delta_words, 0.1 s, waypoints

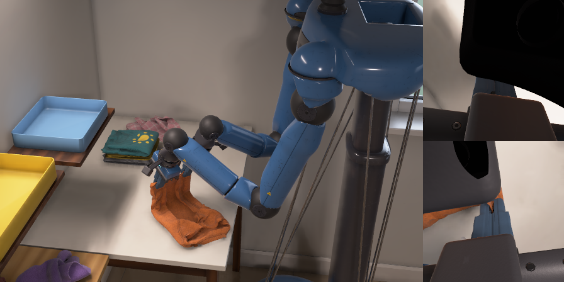R -80 1105 1653, -37 90 24, -54 -42 73, 4. L -166 1105 1587, -28 91 31, 54 42 -73, 5. Base. Camera 1232, 0 51 86, 100 0 0

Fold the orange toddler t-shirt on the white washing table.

R near 1 tipaway 0 close 3 L near 1 tipaway 0 open 2 B476528500
